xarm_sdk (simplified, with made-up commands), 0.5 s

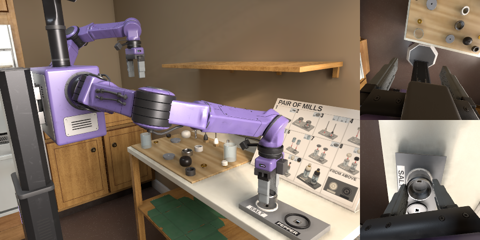R 419 -628 58, 0 1 -100, 98 21 0, 53. L 401 100 381, 0 0 -100, 0 -100 0, 94. Base. Camera -198 -1058 475, 57 79 -24, 80 -60 -5
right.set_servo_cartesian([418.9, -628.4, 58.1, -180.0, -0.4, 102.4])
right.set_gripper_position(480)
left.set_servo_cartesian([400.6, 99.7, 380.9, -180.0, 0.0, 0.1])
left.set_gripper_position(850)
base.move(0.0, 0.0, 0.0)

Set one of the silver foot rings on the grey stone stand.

right.set_servo_cartesian([417.9, -625.9, 41.0, -180.0, -0.4, 102.3])
right.set_gripper_position(362)
left.set_servo_cartesian([400.6, 99.9, 380.9, -180.0, 0.0, 0.1])
